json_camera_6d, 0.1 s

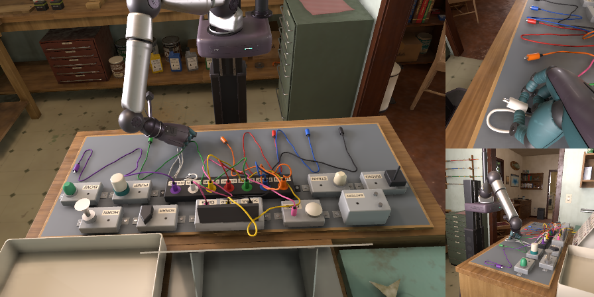R -138 -37 1200, 14 28 95, 99 4 -15, 1, tips 17 36 106, 19 60 107, 6 45 63, -10 41 57, -21 41 52. Base. Camera 1708, -6 -73 -68
{"arm": {"position": [-0.138, -0.037, 1.200], "rotation": [0.082, -0.960, 0.269, 0.987, 0.041, -0.154], "gripper": 0.001, "thumb": [0.017, 0.036, 0.106], "index": [0.019, 0.060, 0.107], "middle": [0.006, 0.045, 0.063], "ring": [-0.010, 0.041, 0.057], "little": [-0.021, 0.041, 0.052]}, "base": [0.000, 0.000, 0.000]}

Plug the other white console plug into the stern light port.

{"arm": {"position": [-0.101, -0.057, 1.146], "rotation": [0.222, -0.878, 0.424, 0.969, 0.150, -0.197], "gripper": 0.000, "thumb": [0.019, 0.047, 0.099], "index": [0.021, 0.049, 0.102], "middle": [0.006, 0.045, 0.062], "ring": [-0.011, 0.042, 0.056], "little": [-0.021, 0.042, 0.051]}, "base": [0.000, 0.000, 0.000]}
